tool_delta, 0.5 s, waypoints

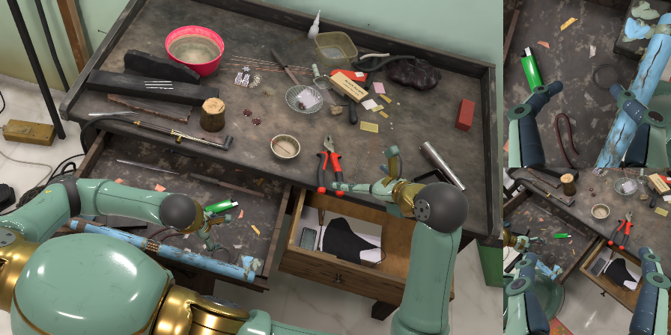R 256 605 437, -32 64 70, 90 -1 43, 83, tips 0 -50 96, 0 49 97. L 39 896 469, 46 86 22, 6 21 -97, 40, tips 0 25 96, 0 -26 97. Camera 979, 10 81 58, 99 -13 0

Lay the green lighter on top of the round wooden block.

R500500500500500500500 L473405529500499450499t500500499i500500500
